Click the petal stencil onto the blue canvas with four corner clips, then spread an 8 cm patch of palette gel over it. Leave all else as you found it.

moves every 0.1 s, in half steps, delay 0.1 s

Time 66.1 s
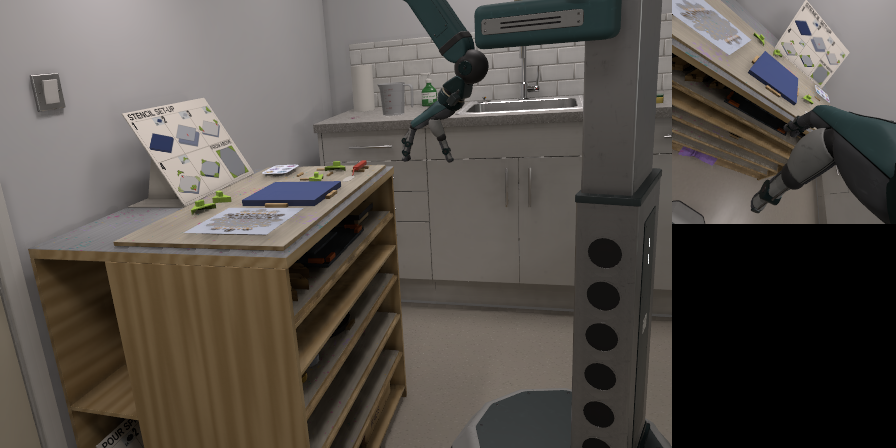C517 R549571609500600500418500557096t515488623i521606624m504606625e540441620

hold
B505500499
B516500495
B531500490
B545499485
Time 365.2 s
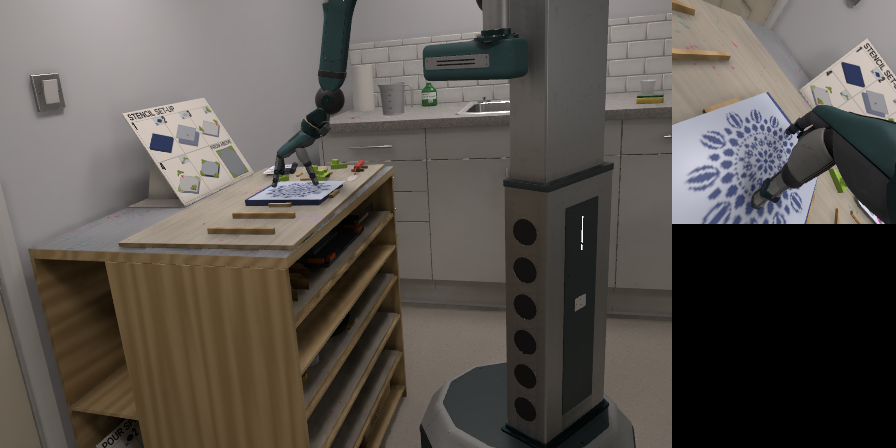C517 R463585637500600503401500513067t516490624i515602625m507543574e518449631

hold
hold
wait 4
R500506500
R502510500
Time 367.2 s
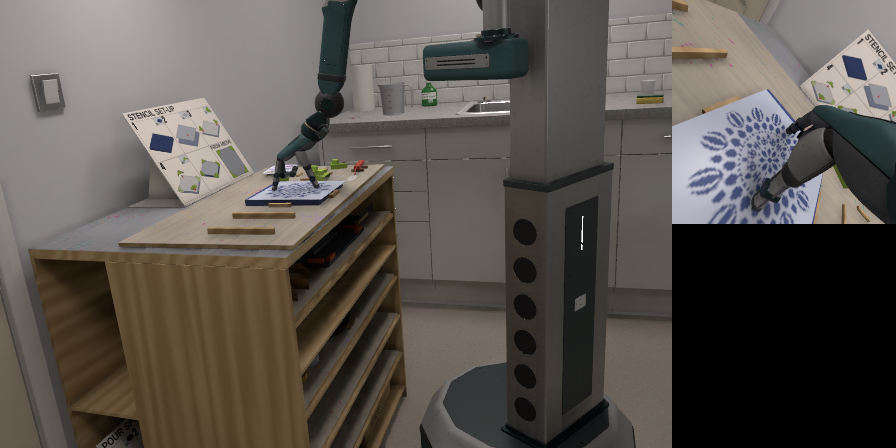C517 R463588637501600502401501514069t515489623i515604624m507543574e518451631

hold
hold
Ri501500500
Ri501499500
hold
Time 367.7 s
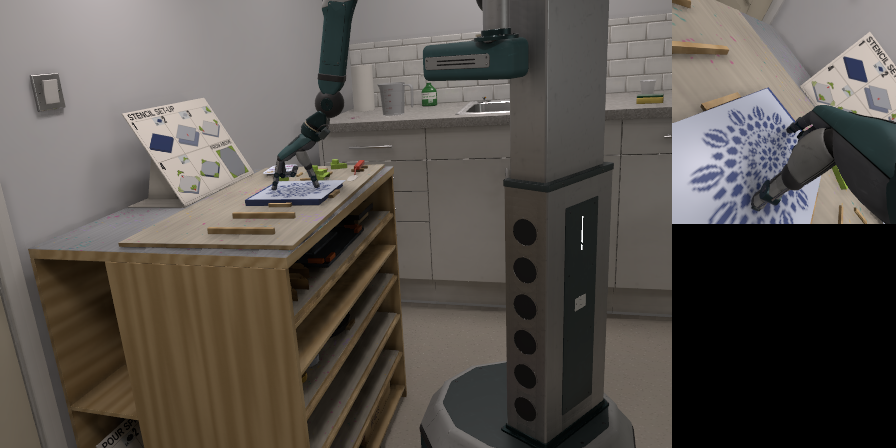C517 R463588638501600504401501512070t515490624i515606624m507543574e518451632

hold
Ri500499501
hold
Ri500498501
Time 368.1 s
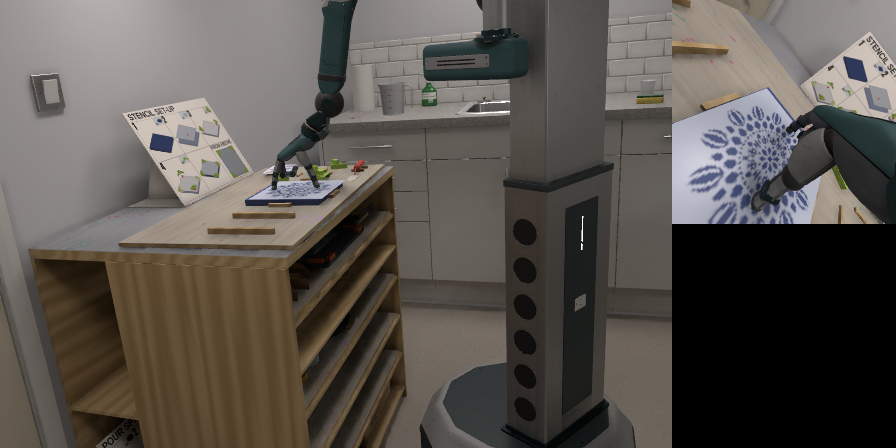C517 R463588639501600504401501513070t515489623i516605624m507543574e518451632

hold
hold
R496502501i499498501
R492502501t501500500
R488502502502498500500
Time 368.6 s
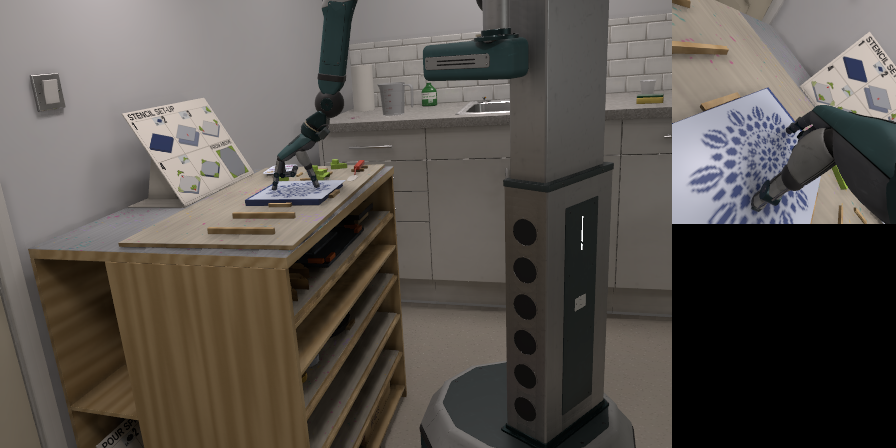C517 R463588639501600504401501513070t515489623i515604624m507543574e518451632

R488502502
R490502502t500502500
Ri501502499
Ri501503499
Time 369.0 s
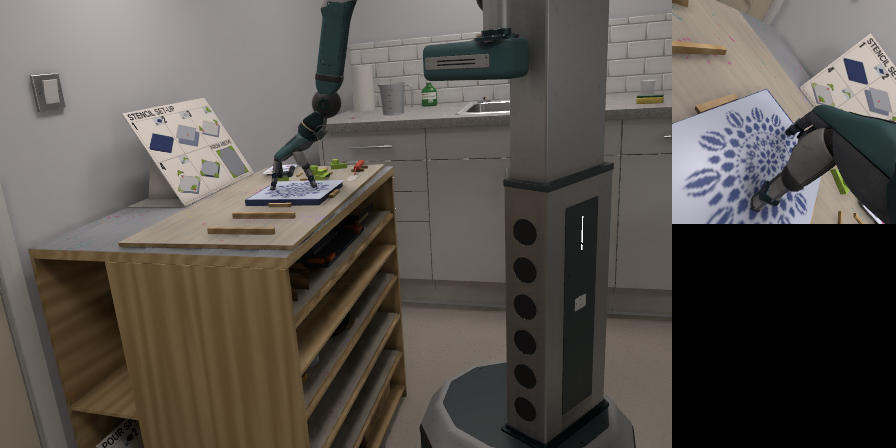C517 R461588639501600505401500512068t516489623i515601625m507543574e518452632

R500502500
Rt500502500i501504499
Ri501505499
Rt500503500
Rt500504501i501503499
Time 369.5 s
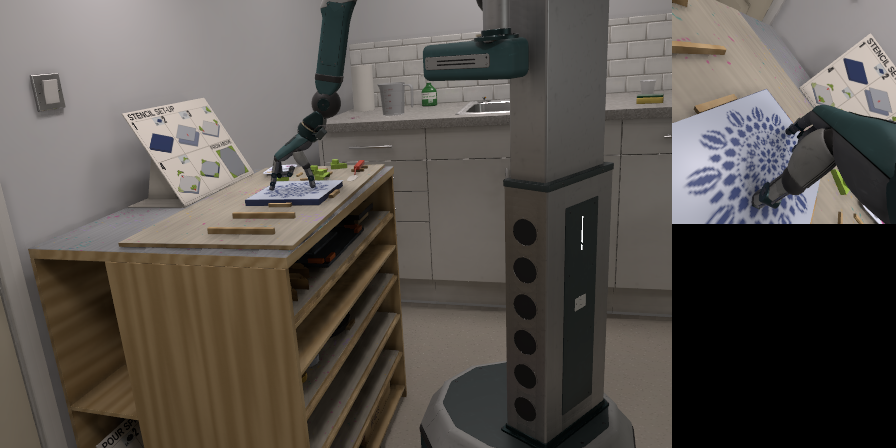C517 R461588639501600505401500512067t515491623i515603625m507543574e518452632

hold
hold
Ri500502499
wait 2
Rt500502500
Rt500501500
hold
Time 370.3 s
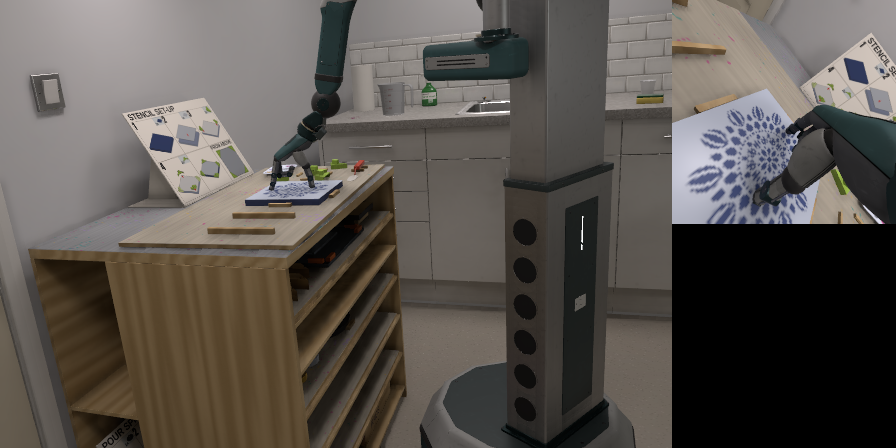C517 R461588639501600505401501512065t515493623i515603624m507543574e518451632

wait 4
Ri500504499
hold
hold
R498502500
R496502501
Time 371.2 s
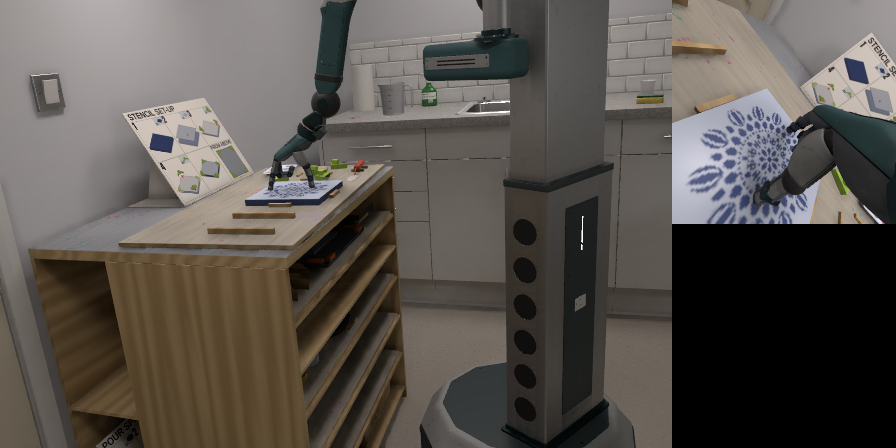C517 R461588639501600505401501512066t515493624i515606623m507543574e518451632

Ri500499500
Rt501501500
Ri500498501
hold
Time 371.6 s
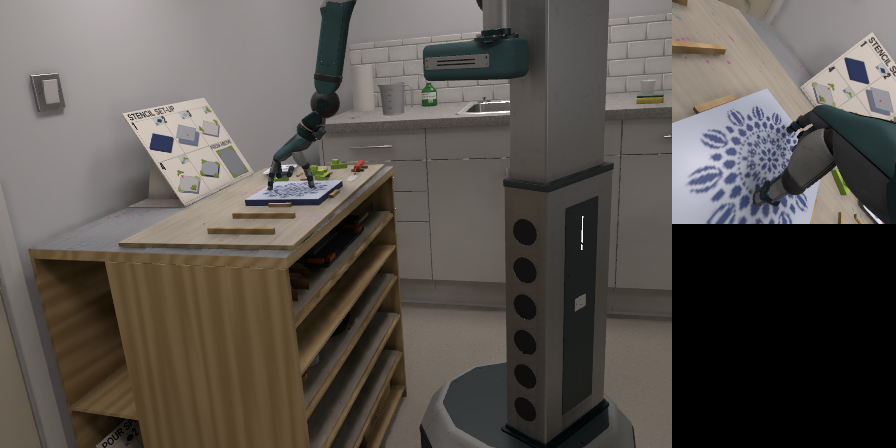C517 R461588639502600505401501512066t515493623i515606623m507543574e518452632

hold
Rt501502501i500497501
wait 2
R500486500t501502500i500497501
R500468502t500505502i499493502
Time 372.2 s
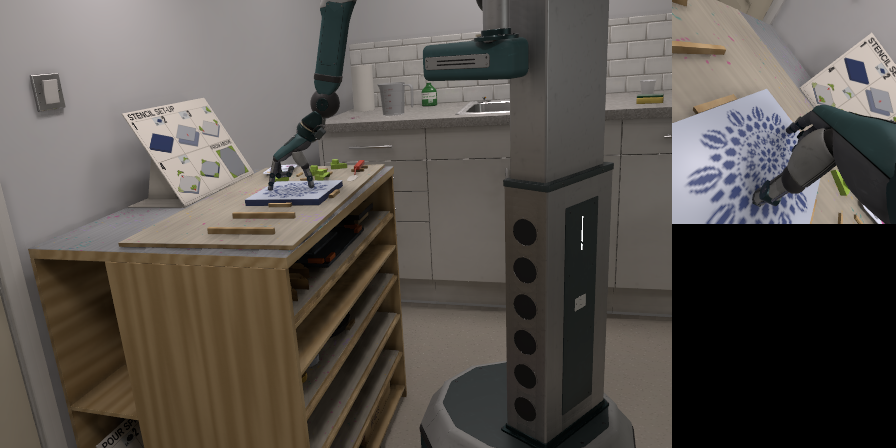C517 R461588639501600505401501511066t516493624i515605624m507543574e518452632

R501442506t499502501
R505428515500502500500t499504501i500494501
R515444546500510500500t499502500
R527472576500518500500t500502499i501498499
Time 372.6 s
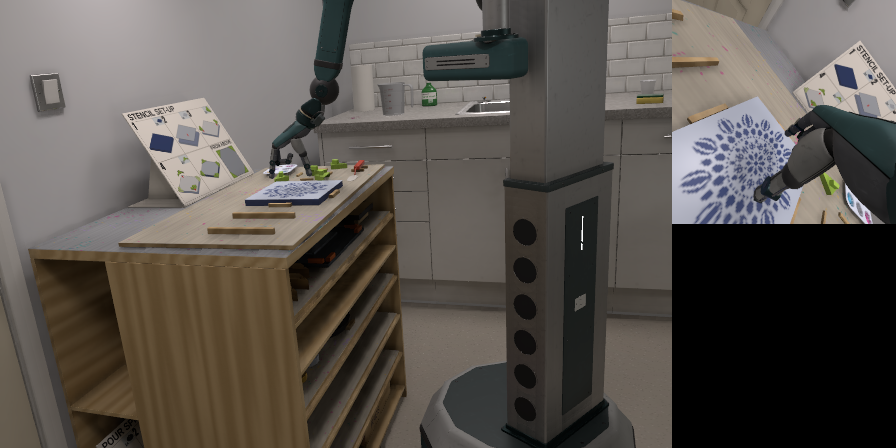C517 R461577640501600505401500512058t515497625i515598626m507543574e521442632

R532494594500522500500t500501499i500498499
R533502598500522498500t500503499i500497499
R535506599500522498500t500504500i500495500
R536506601500522500500t500505500i500494500
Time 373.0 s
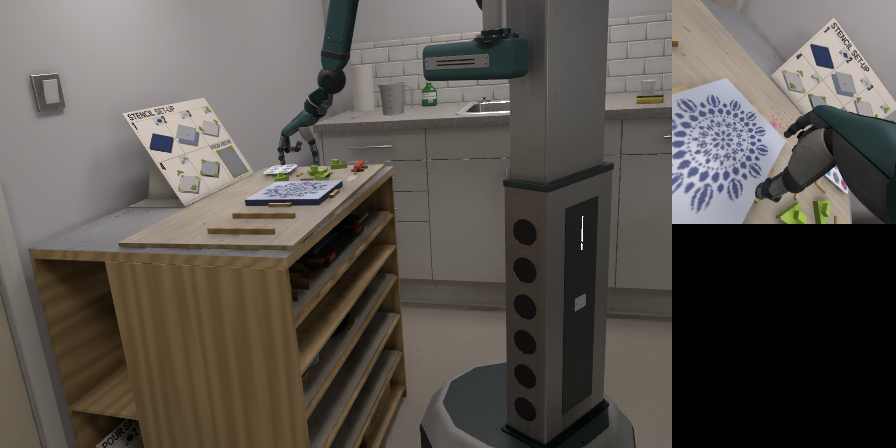C517 R467574657502600504403501526054t515500624i515594625m507543574e526439641

R536506603500522500500t500505500i500494500
R536506603500522500500t500510500i500494500
R536506603500522500500t500505500i500494500
R536506601500522500500t500509500i500494500
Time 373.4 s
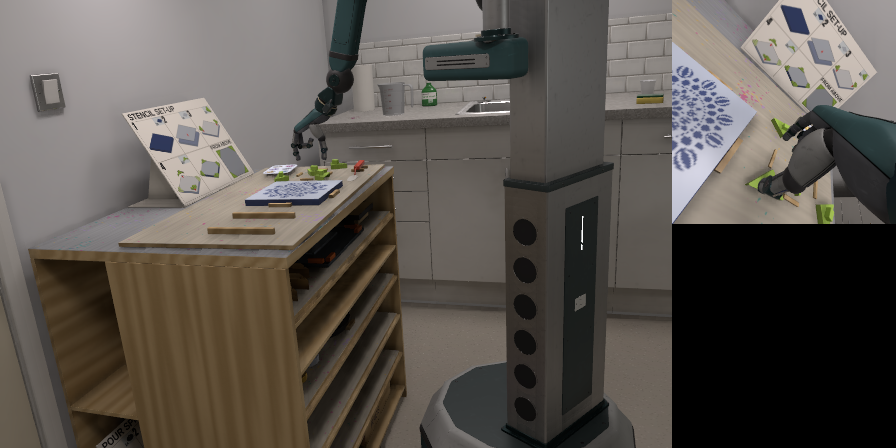C517 R474575678503600503409501541043t515506624i515586625m507543574e530441653

R538506601500522500500t500504500i500495500
R538506601500522500500t500509500i500495500
R538506603500522500500t500503500i500495500
R538508603500520500500t500508500i500495500
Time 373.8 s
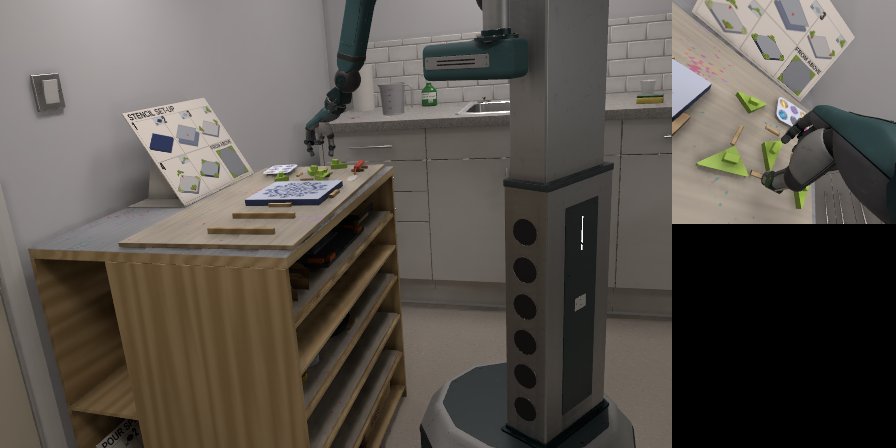C517 R482577698503600502417501556032t515514624i515580625m507543574e535443663

R538506601500520500500t500503500i500495500
R534504593500518500500t500503500i500495500
R524504561t500503500i500496500
R511502524500504500500t500504500i500497500m500500499
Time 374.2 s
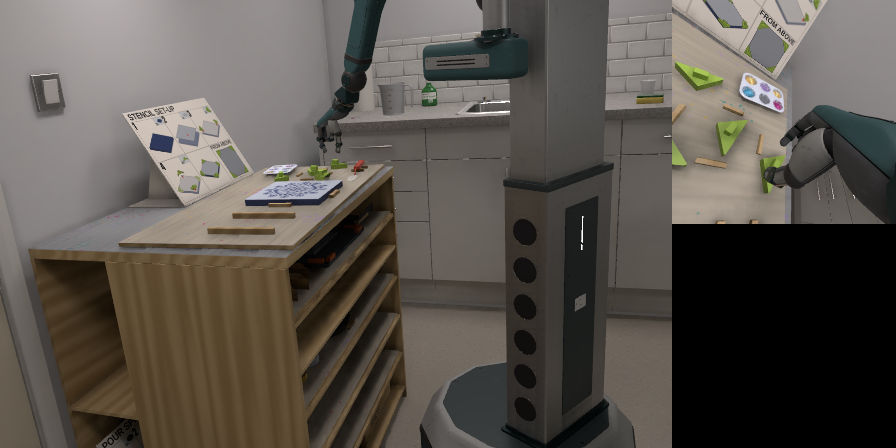C517 R489578719503600501426502567024t515520624i515574625m507543574e540447673

Rt500503500m499500500
Rt500503499i500496499
Rt499500500i500499500
hold
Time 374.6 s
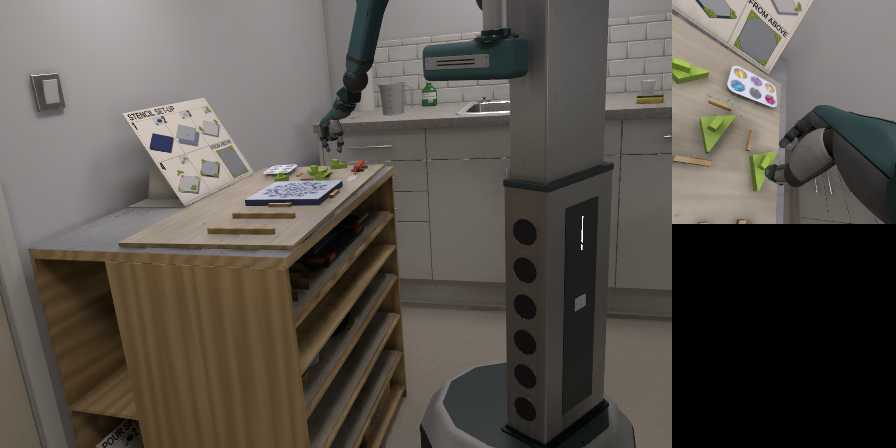C517 R490578721504600501427502568018t515523624i515570625m506543574e541448674

Rt500499500
hold
R500502500
R502516500
R502534500
